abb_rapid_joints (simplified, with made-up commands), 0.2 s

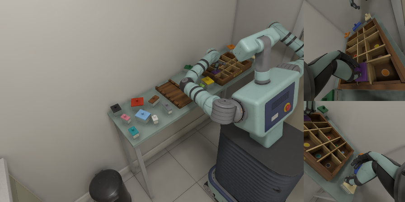R joints 1 77 42 113 111 -102 44, 438 -482 144, -1 0 -100, 100 4 -1, 35, tips 13 16 105, 20 63 105, 5 63 105. L joints 95 15 -60 81 84 -77 46, 515 -184 79, 2 -3 -100, -51 86 -3, 9, tips 13 -29 104, 20 -51 105, 5 -50 105. Torso joints 152. Base. Camera -300 809 978, 65 -35 -68, -57 -81 -13
T_ROB_R: MoveAbsJ [0.6,76.9,41.6,113.2,111.2,-101.9,44.2], v10, fine, tool0;
T_ROB_R: g_MoveTo 34.8;
T_ROB_R: Set_thumb [12.7,15.8,104.6];
T_ROB_R: Set_index [20.2,63.4,105.3];
T_ROB_R: Set_middle [5.1,63.0,105.1];
T_ROB_L: MoveAbsJ [94.9,15.0,-60.0,80.7,83.9,-77.4,46.2], v10, fine, tool0;
T_ROB_L: g_MoveTo 9.5;
T_ROB_L: Set_thumb [12.9,-28.7,104.0];
T_ROB_L: Set_index [20.5,-51.3,105.3];
T_ROB_L: Set_middle [5.5,-50.3,105.2];
Set_torso [152.1];
Set_base [0.0,0.0,0.0];

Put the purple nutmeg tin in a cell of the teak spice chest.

T_ROB_R: MoveAbsJ [7.6,82.3,30.1,113.8,109.7,-95.5,46.2], v300, fine, tool0;
T_ROB_R: g_MoveTo 35.7;
T_ROB_R: Set_thumb [12.8,15.6,104.6];
T_ROB_R: Set_index [20.2,63.3,105.3];
T_ROB_R: Set_middle [5.1,62.9,105.0];
T_ROB_L: MoveAbsJ [95.5,15.6,-59.6,81.3,84.9,-78.1,46.5], v40, fine, tool0;
T_ROB_L: g_MoveTo 13.0;
T_ROB_L: Set_thumb [12.9,-26.8,103.9];
T_ROB_L: Set_index [20.4,-53.8,105.3];
T_ROB_L: Set_middle [5.5,-52.7,105.1];
Set_base [-0.1,0.1,0.0];
